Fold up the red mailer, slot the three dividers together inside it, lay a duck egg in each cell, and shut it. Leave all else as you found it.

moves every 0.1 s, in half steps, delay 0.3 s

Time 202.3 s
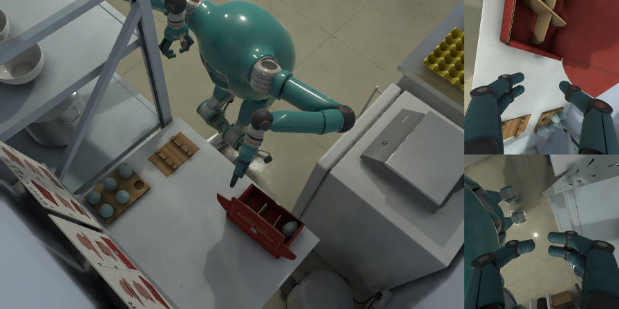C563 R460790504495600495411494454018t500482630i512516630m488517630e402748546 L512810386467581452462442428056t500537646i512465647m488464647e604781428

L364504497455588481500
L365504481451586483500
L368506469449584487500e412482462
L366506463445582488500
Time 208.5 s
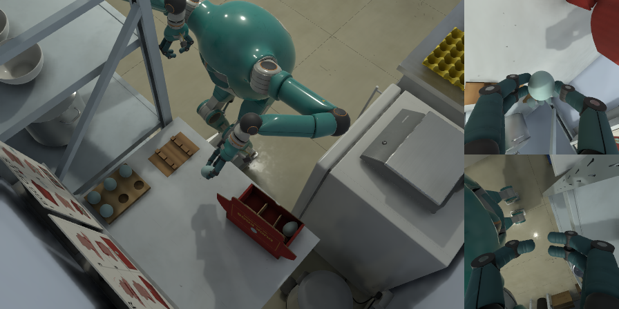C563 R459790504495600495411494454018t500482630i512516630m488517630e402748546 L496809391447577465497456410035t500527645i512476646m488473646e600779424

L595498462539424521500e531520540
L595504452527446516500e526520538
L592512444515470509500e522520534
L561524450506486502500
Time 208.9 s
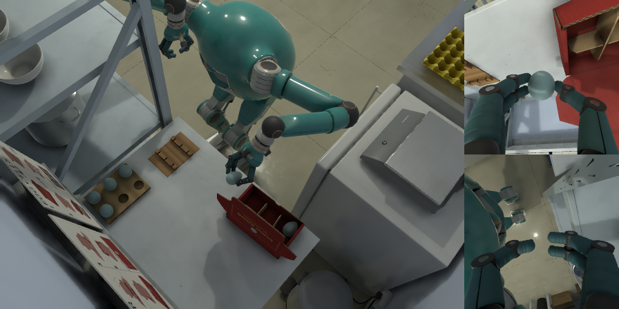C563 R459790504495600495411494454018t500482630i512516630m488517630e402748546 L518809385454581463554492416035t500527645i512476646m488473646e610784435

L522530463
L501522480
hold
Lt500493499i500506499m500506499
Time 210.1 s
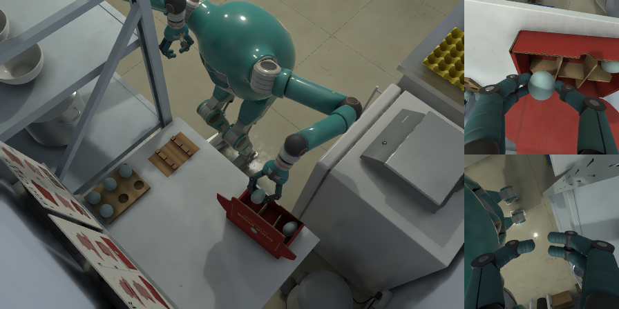C563 R459790504495600495411494454018t500482630i512516630m488517630e402748546 L536815372459583462576508435036t500528646i512476646m488474647e614787441

L504510502500502502500
L506524502
L504534502
L502538502e505510508
L500532500
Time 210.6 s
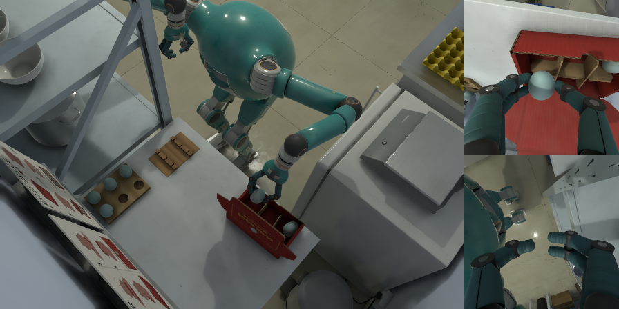C563 R459790504495600495411494454018t500482630i512516630m488517630e402748546 L536816372458583462575508434036t500528646i512476646m488474647e614787442

L500520500
L500510500
L500504500
hold
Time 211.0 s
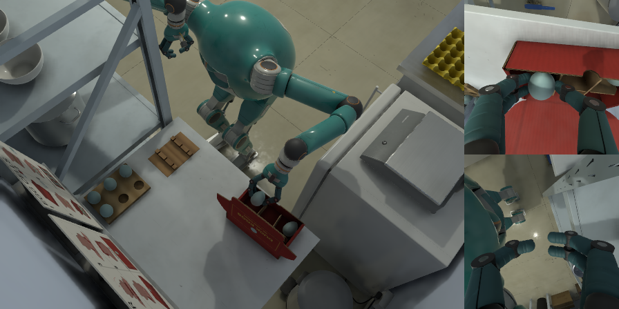C563 R459790504495600495411493454018t500482630i512516630m488517630e402748546 L536823372458582462575508434036t500528646i512476646m488474647e616789444

hold
Lt500494499i500504500m500505499
Lt500498500i500501500m500502500
Lt500501500i500499500m500499500
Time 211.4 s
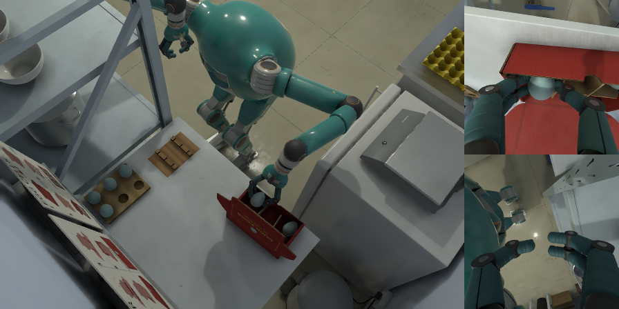C563 R459790504495600495411494454018t500482630i512516630m488517630e402748546 L537824372458582462575508434036t500528646i512476646m488474647e616789444

Lt500502500i500498500m500498500
Lt500502500i500497500m500497500
hold
Lm500499500
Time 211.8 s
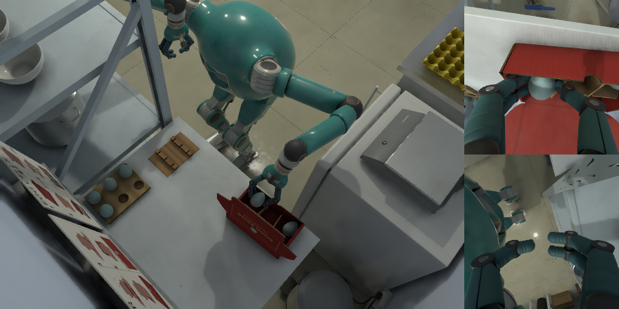C563 R459790504495600495411494454018t500482630i512516630m488517630e402748546 L537824372458582462575508434037t500529646i512476647m488473647e616789444

Li500498500
Li500497500
hold
hold
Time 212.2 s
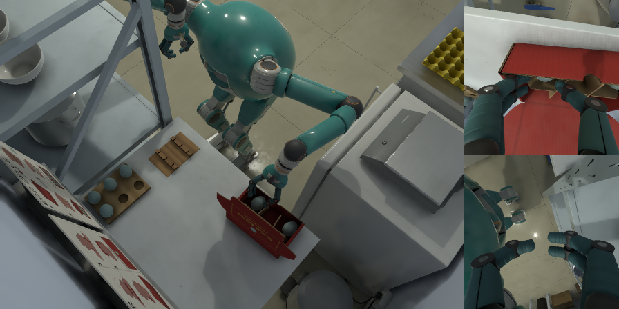C563 R459790504495600495411494454018t500482630i512516630m488517630e402748546 L537824372458582462575508434041t500530646i512474646m488471647e616789444

hold
hold
hold
L502478502t500504500i500493500m500496500
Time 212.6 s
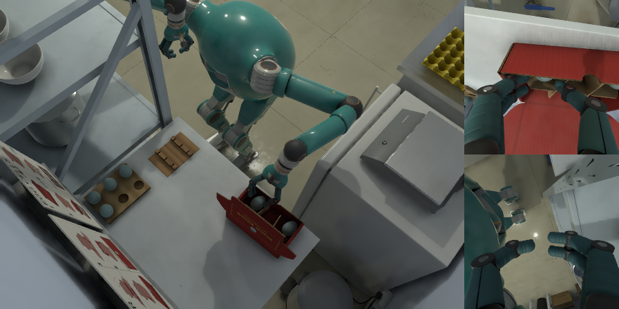C563 R459790504495600495411494454018t500482630i512516630m488517630e402748546 L537824372458582462575508434042t500530646i512473646m488471647e616789444

L499456508t500507500i500488500m500493500
L484438525500504500500t500506499i500491500m500494500e497498492
L465434542496512498500i500496500e491498483
L443454546483542489500e484490475
L423480541471572480500i500501500e478488464
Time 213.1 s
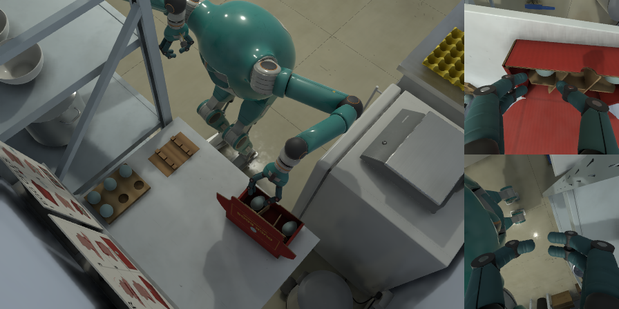C563 R459790504495600495411494454018t500482630i512516630m488517630e402748546 L537820373458582462575508434049t500534646i512467646m488468647e616788444

L414494534465586478500e473490456
L410496532461588481500e467488454
L408498528459588483500e465484454
L408500526457588485500e461480453
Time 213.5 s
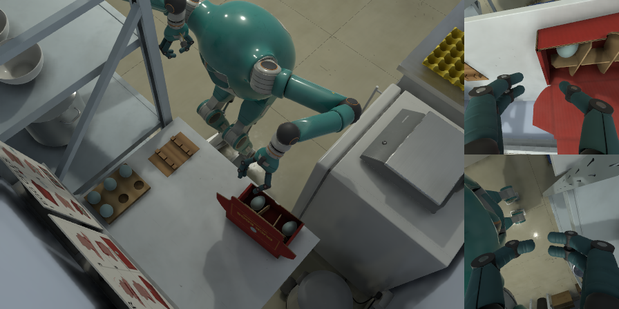C563 R459790504495600495411494454018t500482630i512516630m488517630e402748546 L525810382454582466552494415056t500537645i512463646m488464647e612787439

L406500522453586487500e457480453
L406500520451584491500
L407500518450584493500
L405502516448584493500
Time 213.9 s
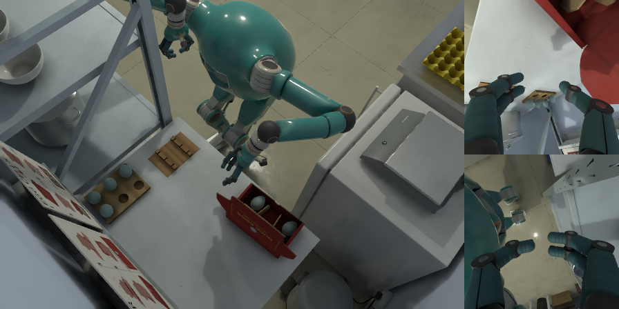C563 R460790504495600495411493454018t500482630i512516630m488517630e402748546 L505809389445580476487463408056t500537645i512464646m488464647e604783428

L405504512446582496500
L405504510444580498500
L405504510442580500500
L405504510440580502500
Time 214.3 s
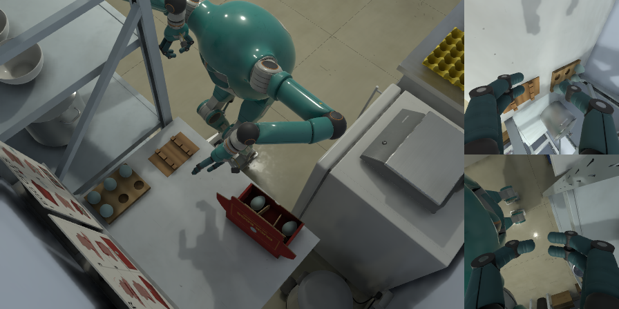C563 R460790504495600495411493454018t500482630i512516630m488517630e402748546 L484809393437576484437438452056t500537645i512464646m488464647e593777418

L405504508437578506500
L405504508437576508500e425482475
L405506508437574510500e421486477
L405504510435574514500e421494479
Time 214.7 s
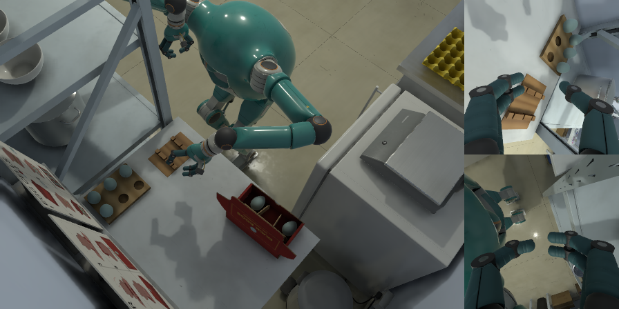C563 R459790504495600495411493454018t500482630i512516630m488517630e402748546 L463810396430571493429433523056t500537645i512464646m488464647e578771410

L403506510431572515500
L403508508431568517500
L401518508439560516500
L407530508451548515500
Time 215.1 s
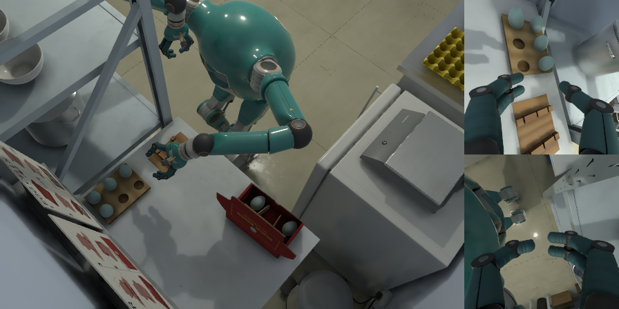C563 R459790504495600495411493454018t500482630i512516630m488517630e402748546 L442811398424565503465455582056t500537645i512464646m488464647e561769405

L433540506469528510500
L466544504
L488528501
hold
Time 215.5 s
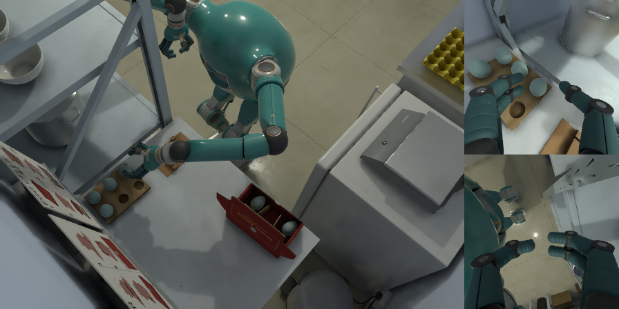C563 R459790504495600495411493454018t500482630i512516630m488517630e402748546 L421815400419558511510495599056t500537645i512464646m488464647e542774401

hold
hold
L500500500
L500502500t500496500i500504500m500504500
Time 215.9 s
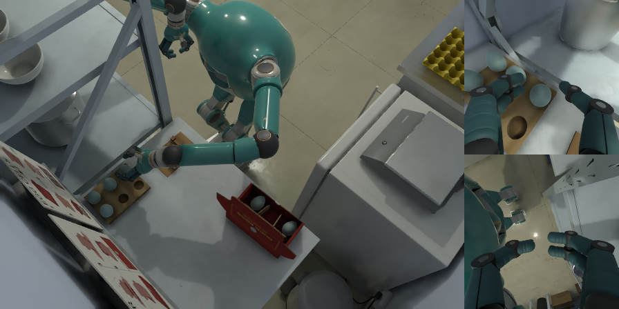C563 R460790504495600495411494454018t500482630i512516630m488517630e402748546 L416821400419557511514500599056t500537645i512464646m488464647e537778401

L502514500t500495500i500505500m500505500
L502530500m500505500
L502540500t500495500i500505500m500505500
L500540500t500495500i500505500m500505500
L500532500t500495500i500505500m500505500
L500520500t500495500i500505500m500501500e494504500
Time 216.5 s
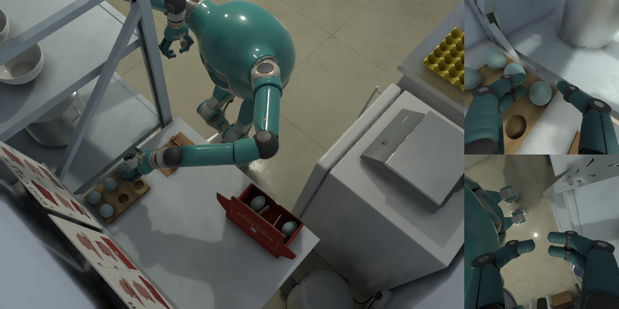C563 R459790504495600495411494454018t500482630i512516630m488517630e402748546 L416825400419557511514500599048t500533645i512468646m488468647e537779401

Lt500495500i500505500e500500500
Lt500501500i500505500
Lt500497499i500502499m500504499
Lt500493498i500504499m500508498
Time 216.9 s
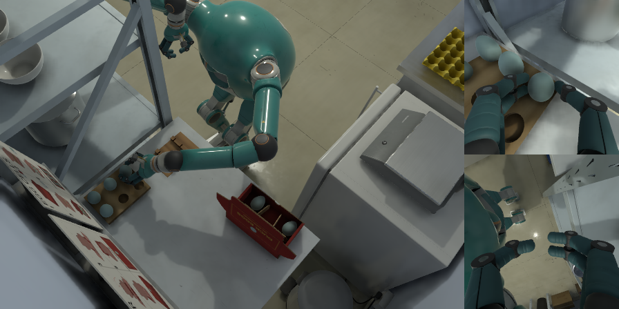C563 R459790504495600495411494454018t500482630i512516630m488517630e402748546 L416831400419557511514501599039t500528645i512473646m488471647e537781400

Lt500488497i500507498m500510498
Lm500510498
Li500508498
hold
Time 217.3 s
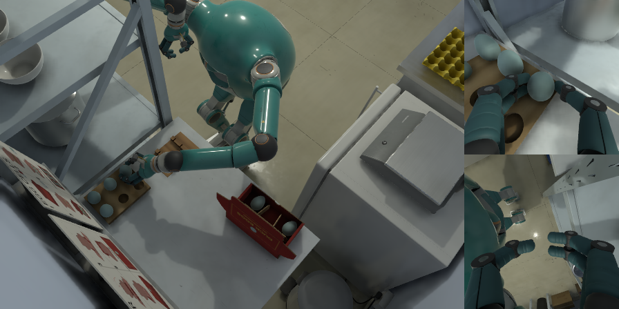C563 R459790504495600495411494454018t500482630i512516630m488517630e402748546 L416831400419557511514500599038t500528645i512474646m488471647e537781400

hold
L500496500
L500486500
L500472500
L502456500
L512434499504496498500
L528416498512488497500e531452510
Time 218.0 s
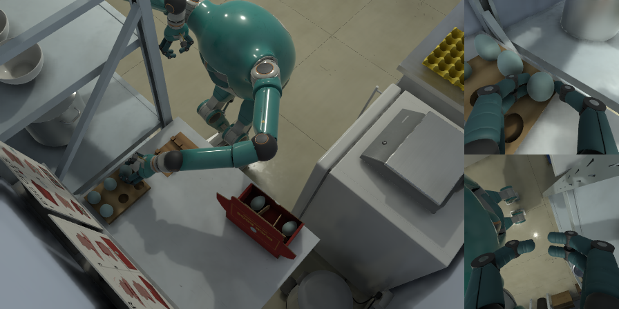C563 R459790504495600495411494454018t500482630i512516630m488517630e402748546 L416831400419558511514500599036t500527645i512475646m488472647e537781400

L556426496535468490500
L581450493555448486500
L595474490563436484500
L601490491565432484500
